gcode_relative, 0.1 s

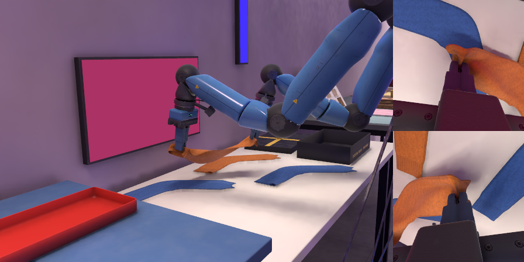R 495 32 137, 22 14 -96, -77 -58 -26, 4. L 620 291 138, 15 2 -99, 6 -100 -2, 3. Base. Camera -127 1180 403, 60 -78 -18, -80 -60 -3

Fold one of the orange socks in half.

T1 G91 G1 X0.0 Y0.0 Z0.0 A0.0 B0.0 C0.0 S6.4
T2 G91 G1 X0.0 Y0.0 Z0.0 A0.0 B0.0 C0.0 S0.2
M100 (base) 3.6 0.4 -0.1
